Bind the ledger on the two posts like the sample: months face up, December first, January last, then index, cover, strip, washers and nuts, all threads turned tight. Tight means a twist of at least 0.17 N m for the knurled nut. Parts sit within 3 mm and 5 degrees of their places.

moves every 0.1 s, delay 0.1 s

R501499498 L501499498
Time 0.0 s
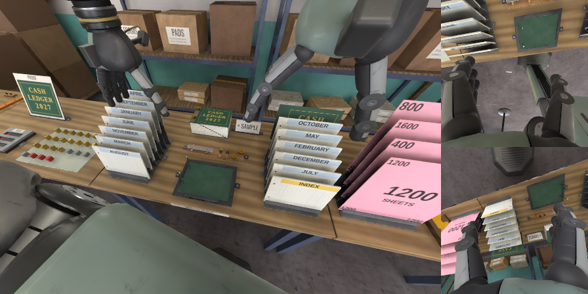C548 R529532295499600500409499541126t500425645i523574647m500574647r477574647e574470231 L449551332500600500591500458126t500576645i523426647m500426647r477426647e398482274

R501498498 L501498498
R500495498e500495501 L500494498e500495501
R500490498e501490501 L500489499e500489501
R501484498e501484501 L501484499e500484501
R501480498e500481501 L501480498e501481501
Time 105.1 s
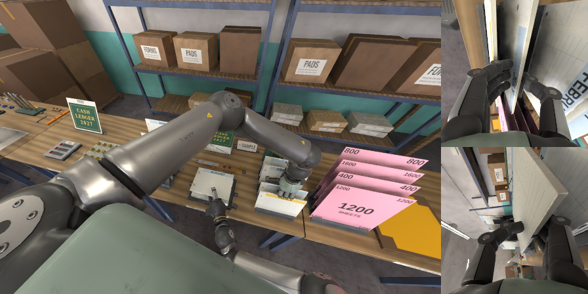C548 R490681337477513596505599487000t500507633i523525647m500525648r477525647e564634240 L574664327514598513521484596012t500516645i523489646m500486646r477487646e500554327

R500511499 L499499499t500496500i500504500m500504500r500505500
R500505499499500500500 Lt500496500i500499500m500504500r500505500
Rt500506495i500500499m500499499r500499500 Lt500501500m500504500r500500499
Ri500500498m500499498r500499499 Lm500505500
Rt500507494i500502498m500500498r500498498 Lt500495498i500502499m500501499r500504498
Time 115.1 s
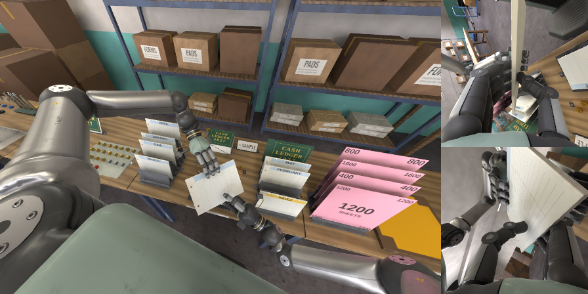C548 R504639311422462550490587549000t500513633i523529648m500529648r477530647e606612247 L491625328544559432475580554000t500511644i523492646m500493646r477494646e401553332

R501501497 L502501497t500501500i500499500m500499500r500499500
R502502496 L502502495
R502504494 L502503495t500501500r500499500
R503505493 L501500497i500500499m500499500r500499500
R503506493 L499496501t500502500i500497500m500497500r500497500
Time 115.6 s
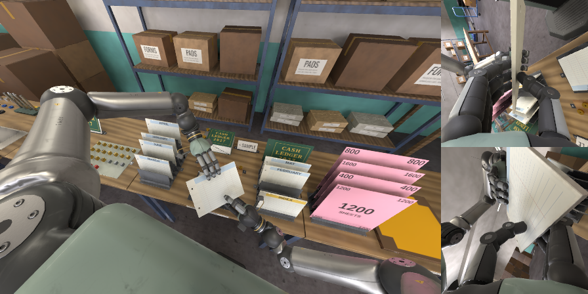C548 R505641310422462550490587549000t500511632i523528647m500528647r477528647e605613246 L491627327544559432476581554004t500513645i523490646m500491646r477492646e401554332

R502508495498502500500 L494491508502500500500t500507500i500492500m500492500r500491500
R500510498496504500500 L488488515504501500500t500509500i500492500m500492500r500491500
R496511505493508499500 L480491519508502499500t500507500
R492511512490511499500 L474497520512503498500t500503500r500496500
R489511515488512499500 L470502521516503498500t500499500m500498500
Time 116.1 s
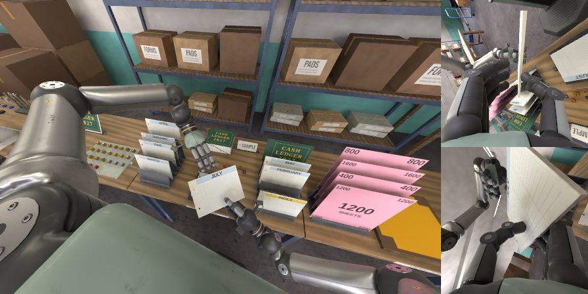C548 R504647311427468560494590542000t500510632i523527647m500527647r477527647e604616243 L484623334543564437478576561020t500521645i523482646m500483646r477483646e399551331

R488512517487513499500 L467504521518504498500t500499500
R489512517486513499500e486509501 L467505521518504498500e482492486
R490512518486514499500e484509502 L467506522519504498500
R490511518487514499500 L468506522519504499500
R489511517487513499500 L468506521519503499500
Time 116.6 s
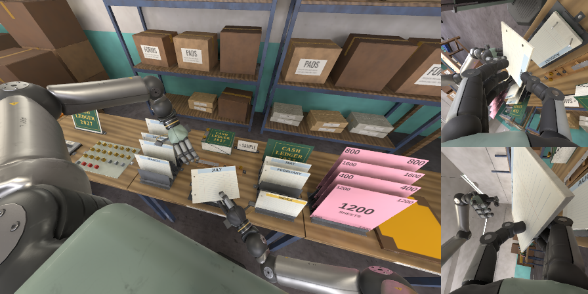C548 R499654322444487582504598519000t500510633i523527647m500527647r477528647e597621242 L466626348543580458486552584021t500520645i523482646m500482646r477482646e389547323

R489511517487513499500 L468506521519503498500
R489511517487513499500 L467506521518504498500
R488512517487513499500 L467506521518504498500
R489511517487513499500 L467506522519504499500
R491512515489511499500 L466507523518504501500
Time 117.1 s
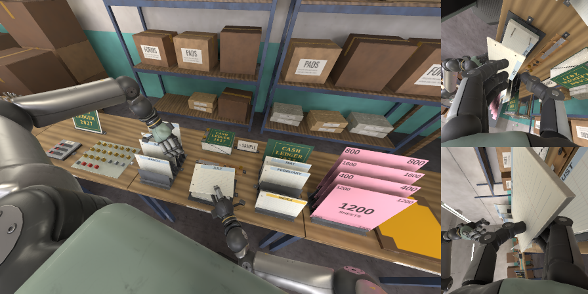C548 R493662333466509594507600493000t500510633i523527647m500527647r477527647e584628242 L448630361544588485494520598021t500520645i523482646m500482646r477482646e378550312

R493513510492508499500 L466507523517504502500
R497513506495505499500 L469507521515504504500
R500510502 L473506518512503505500
R501507499500501500500 L485503511507502504500
R500503498
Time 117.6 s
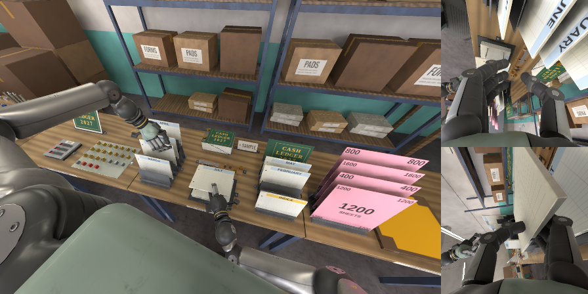C548 R491669337477520595507598481000t500510633i523527647m500527647r477527647e574631243 L431635374539592506501493600021t500520645i523482646m500482646r477482646e373553303

L501498498
R501499499
L500499498
hold
L500499499
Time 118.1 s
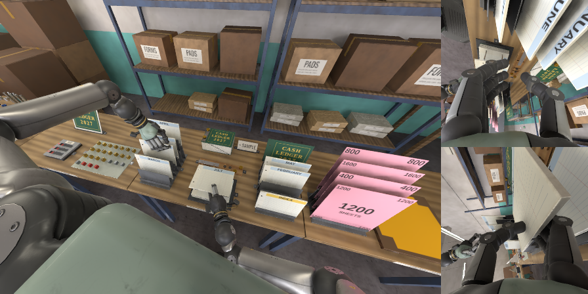C548 R491670338477520595507598481000t500510633i523527647m500527647r477527647e573631243 L431635374538592506501493600021t500520645i523482646m500482646r477482646e373553303

R501501498501500500500 L495500503502501502500
R501503497502499501500 L488501508505502503500
R500504497503499501500 L477503515509503506500
R501504497504500501500 L468504521512504508500
R501503498 L465505523513504508500
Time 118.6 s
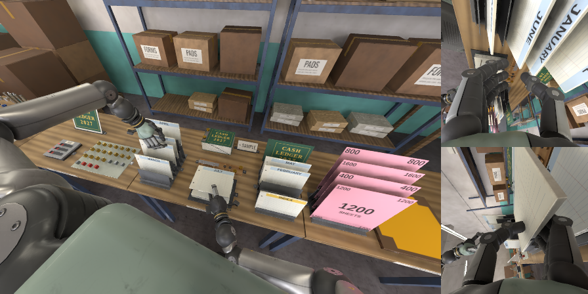C548 R491671337476517596506599484000t500509633i523527647m500527647r477527647e572631242 L423636380532594514506483598021t500520645i523482646m500482646r477482646e372553302

L467507523513504508500
L475507518511503507500
L484506511507502505500
L491504505504501503500
L497502501
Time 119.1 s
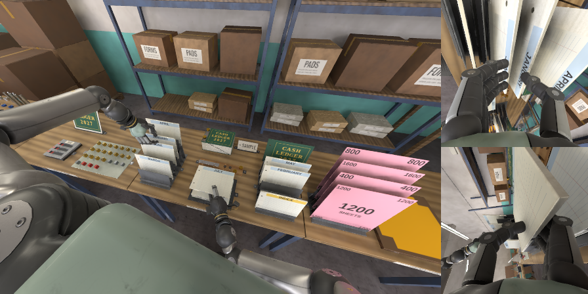C548 R491672337476515596505599485000t500510633i523527647m500527647r477527647e571632241 L409640391523593529515467593021t500520645i523482646m500482646r477482646e371554300

L499500499501500500500
hold
hold
hold
R500500499500500500500 L501504498
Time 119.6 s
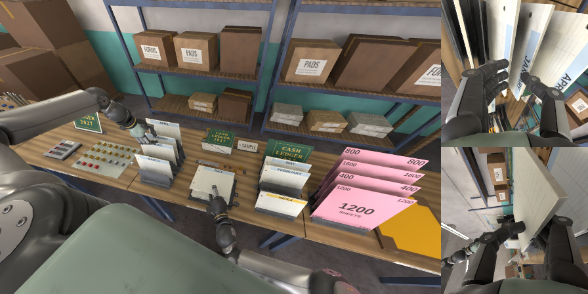C548 R491672337476515596505599485000t500509633i523527647m500527647r477527647e571632241 L408641391523593530515466593021t500520645i523482646m500482646r477482646e371554300

L501511497
R500501499499500499500 L501516496
R499502499 L501519495
R499503499 L501518495
R500504499 L500515495
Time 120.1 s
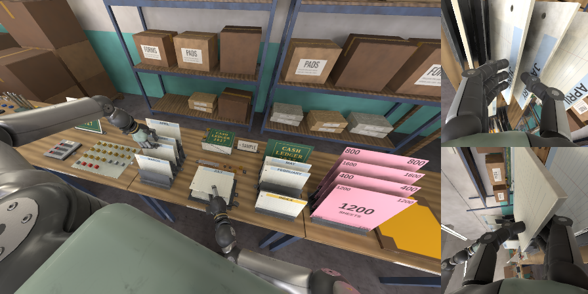C548 R491673337477517596506599484000t500510633i523527647m500527647r477527647e571632242 L408649390523593530515466593021t500520645i523482646m500482646r477482646e372555301

R501504498 L500509497
R501502498 L500504498
R500500498
hold
R500499499
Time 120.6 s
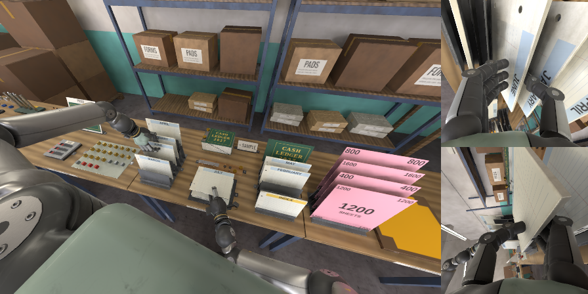C548 R491675337477517596506599484000t500510633i523527647m500527647r477527647e570632241 L408653389523593530515466593021t500520645i523482646m500482646r477482646e372555301

hold
R501500499 Lt500499500i500501500m500502500r500501500
R501503499 Lt500495500i500504500m500505500r500504500
R501508498
R501512498500500501500 Li500504500m500505500r500504500
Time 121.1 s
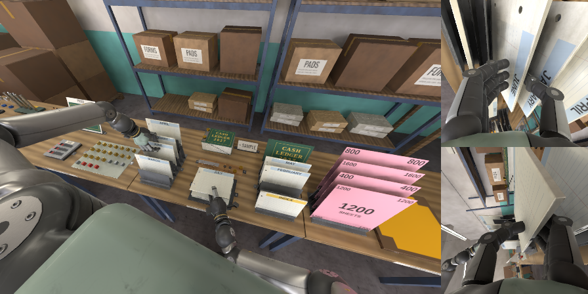C548 R491677337476517596506599484000t500509633i523527647m500527647r477527647e570632241 L408653389523593530515466593016t500518645i523483646m500484647r477484646e372555301

R501515499 Lt500495500i500504500m500505500r500504500
R501511499 Lt500495500i500504500m500505500r500504500
R501505498 Lt500501500i500504500m500502500r500504500
R500501499 Lt500501500i500504500m500500499r500505500
R500500499 L501498499t500499499i500499500m500502499r500501500
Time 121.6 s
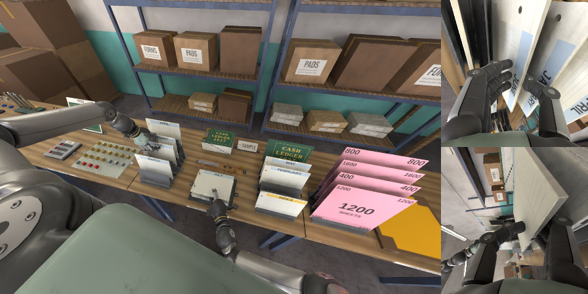C548 R491682337476517596506599484000t500510633i523527647m500527647r477527647e566633240 L408653389523593530515466593009t500515645i523488646m500488647r477488647e372555301

Rt500502496i500495499m500495499r500495500 Lt500488496i500503499m500506498r500504498
Rt500501497i500493499m500493499r500493500 Lt500478490i500508496m500511496r500508496
Rt500500497i500491498m500491498r500490499 Lt500474486i500513494m500515494r500513494
Ri500489498m500489497r500489498 Lt500476487r500514494
Rt500502497i500492499m500492498r500492499 L501498499m500516494
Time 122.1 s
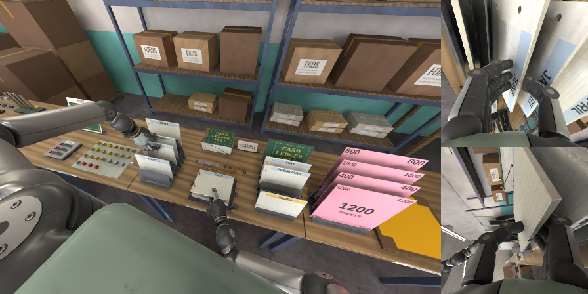C548 R491683337476518596506598483001t500506633i523525647m500525647r477525647e566633240 L408653389523593529515467593005t500511644i523489646m500489646r477489646e372555302

Rt500470513i500496499m500496499r500495498 L501494500t500478488
R501499499t500443515i500492498m500492498r500491497 L501489500500500500500m500516493r500514494
R501500499t500457513i500489496m500489497r500489496 L502479499498500500500
R501500498t500464504i500494501m500494501r500494501 L504470497496500500500
R500499495t500513496i500501502m500500502r500499502 L506462494494500500500
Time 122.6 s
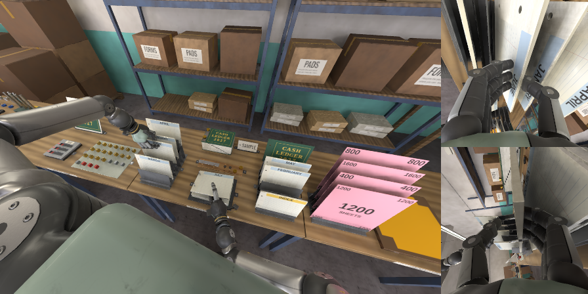C548 R491683337476517596506599484036t500463649i523516645m500516645r477517645e566633240 L408647389522594526516470594003t500511644i523490645m500490646r477490646e372555302

R500499490t500516496i500507502m500507502r500506502 L509459490493500499500
R499499482t500514496i500509501m500511501r500510501 L517459488494500498500
R498499474t500504497i500508500m500511500r500510500 L526462487495500497500
R498499468i500506499m500506499r500506499 L534469487497500496500
R498499466m500501499r500502499 L536475488498500496500t500482491m500515493
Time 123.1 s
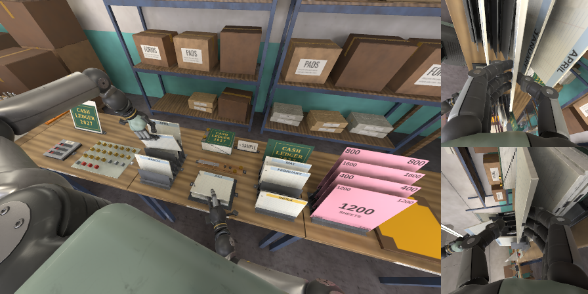C548 R490683329476517596505599484036t500473645i523526647m500526647r477526647e567635236 L417628384526595516515480597000t500508642i523490645m500490646r477490646e373552303

R498499471500500500500 L527482490
R499499480i500499499r500499500 L516489494500500498500
R499499489i500498500m500499500 L507495497
hold
Lt500483491r500514493
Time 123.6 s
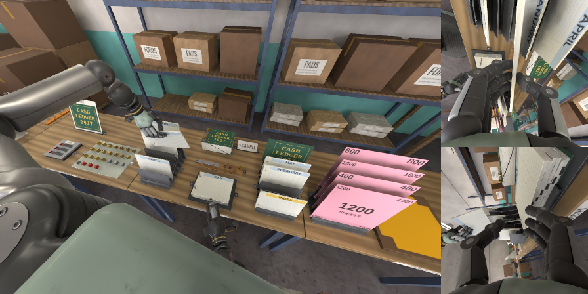C548 R489683318476517596506598484036t500473645i523527646m500526646r477526647e568636230 L427621381529594515514480597000t500508643i523490645m500490646r477490646e374551305

hold
hold
hold
R501499499 L501498498
R501499499 L501498498
L501498498i500512495m500516492
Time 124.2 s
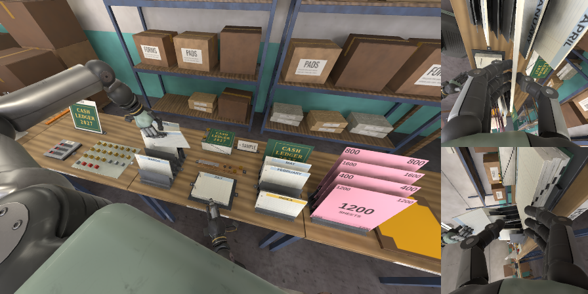C548 R489683318476517596506598484036t500473645i523526646m500526646r477526647e568636230 L428622381529594515514480597000t500508643i523490645m500490646r477490646e374551305

hold
hold
R503497497502498500500 L508497496498499499500
R505495496504496500500 L518497494496498496500
R508493494506494501500 L532496491494497493500t500484492
R510490493508493501500 L543496488493497491500
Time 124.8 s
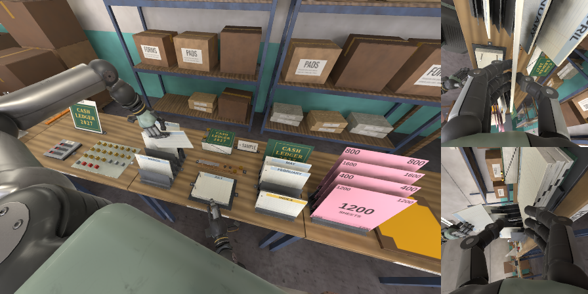C548 R491681317472514595506599488036t500473645i523526646m500526646r477526647e571636230 L433621379533594512511484598000t500508643i523490646m500490646r477490646e375551306

R512488492510491500500 L549495487491496489500
R513487491511490500500e521492508 L551495486490495488500
R512487491511490501500 L548496484489495490500e510495512
R511487491511490501500 L543497481488496492500
R512487491511490501500 L535498478486496495500
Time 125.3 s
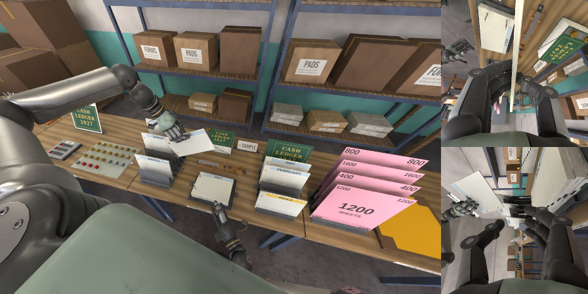C548 R496675313456496590506600507035t500473645i523526646m500526646r477526647e581632232 L459620372549587498501502600000t500508643i523490646m500490646r477491646e379550312

R513487492511490501500 L526501474484496499500
R512487492511490501500 L522502472483496501500
R512487492511490500500 L520503471482496502500
R512487492511490500500 L519503470482496503500t500485493m500517491
R512487492511490501500 L519503470482496503500
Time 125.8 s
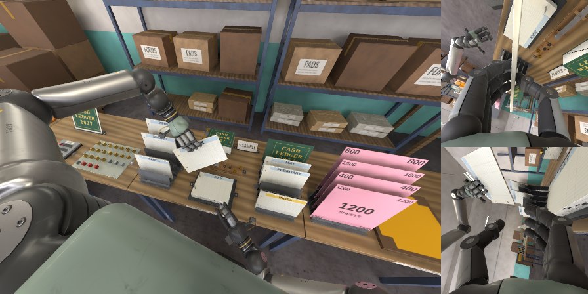C548 R502668309440479577502596527035t500473645i523526646m500526646r477526647e590628235 L473621357550583475493532594000t500508643i523490646m500491646r477491646e385549319

R512487492511490501500 L518503471482496502500
R512487491511490501500e508496498 L518504470482496502500
R512486492511490501500e508497498 L519504471482497503500
R511487492511491501500 L519503471482497503500
R511488494510492501500 L519504470481496502500
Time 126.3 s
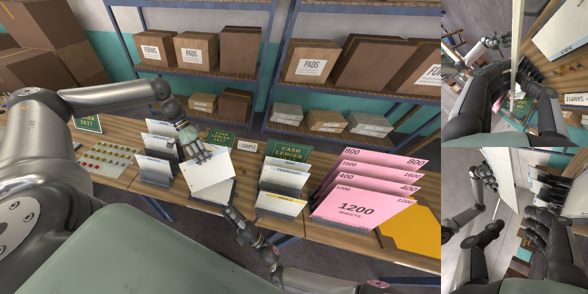C548 R508660305428464559493589545035t500473645i523526646m500526646r477526647e595625236 L482623342549573452484561577000t500509643i523490646m500491646r477491646e391551325

R509490494508493500500 L518504471482496502500
R505493496505495500500 L516503474484496502500
L513502478487497502500
L507501486493499501500
L503500494497500500500
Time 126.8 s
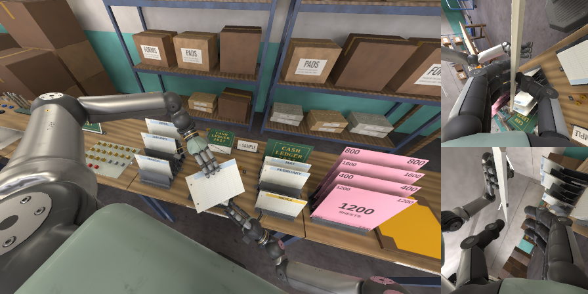C548 R511657303423459549489584553035t500473645i523526646m500526646r477526647e597623237 L490625328549559436477580555000t500509643i523490646m500491646r477491646e396556329

hold
hold
hold
hold
L500499499t500485494i500513494m500517491
hold
